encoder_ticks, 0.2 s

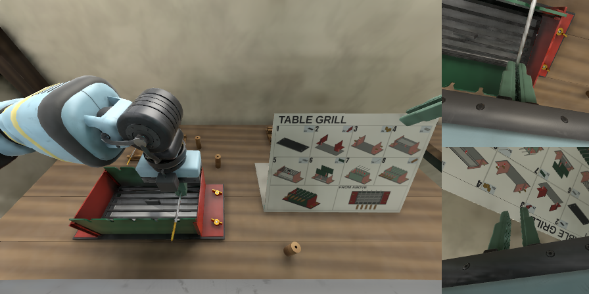R joints 138 78 -74 123 94 -97 4, 441 -377 313, 47 1 -88, -58 76 -30, 16. L joints 119 32 -83 126 -84 96 94, 371 97 143, 0 1 -100, 0 -100 -1, 4. Torso joints 395. Base. Head 0 47. Camera 198 0 479, 69 0 -73, 0 -100 0
3614,2936,1207,3445,3112,941,2097,16,3407,2411,1101,3478,1091,3139,3119,4,395,0,0,2048,2048,2578

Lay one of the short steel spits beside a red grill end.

3615,2936,1208,3445,3113,939,2097,16,3403,2416,1073,3487,1065,3116,3126,0,394,0,0,2048,2047,2577
